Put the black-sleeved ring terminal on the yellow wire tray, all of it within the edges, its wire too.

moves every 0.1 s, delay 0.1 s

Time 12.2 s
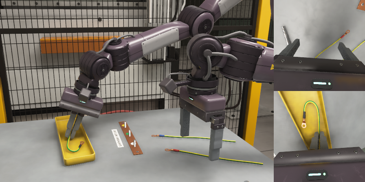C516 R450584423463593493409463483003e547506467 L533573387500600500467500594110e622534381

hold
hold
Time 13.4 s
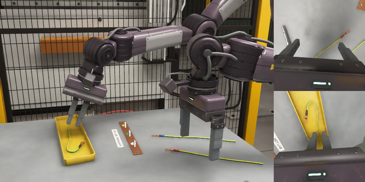C516 R454571424463593493409463483014e553515474 L533573387500600500467500594110e622534381

R510472501
R507482501
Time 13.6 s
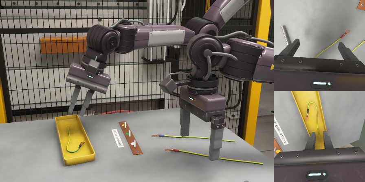C516 R457563424463593493409462483035e554516475 L533573387500600500467500594110e622534381

R504491500
hold
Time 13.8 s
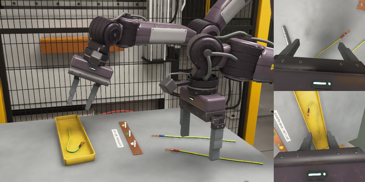C516 R458561424463593493409463483040e555516475 L533573387500600500467500594110e622534381

R501499500
hold
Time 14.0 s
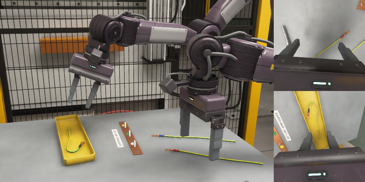C516 R458561424463593493409463483040e555516475 L533573387500600500467500594110e622534381

hold
hold
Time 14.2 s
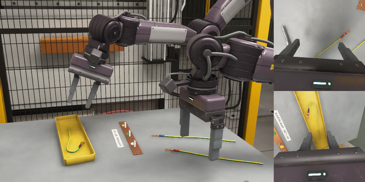C516 R458561424463593493409463483040e555516474 L533573387500600500467500594110e622534381

hold
hold
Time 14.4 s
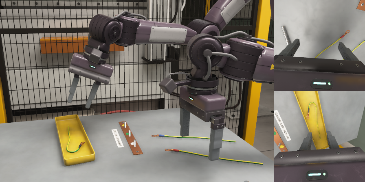C516 R458561424463593493409463483040e555516474 L533573387500600500467500594110e622534381

hold
hold
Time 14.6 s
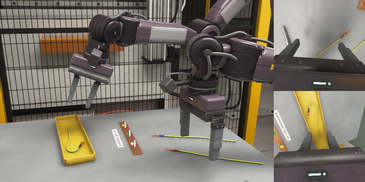C516 R458561424463593493409463483040e555516474 L533573387500600500467500594110e622534381

hold
hold
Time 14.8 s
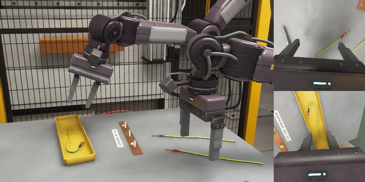C516 R458561424464593493409463483040e555516474 L533573387500600500467500594110e622534381

done
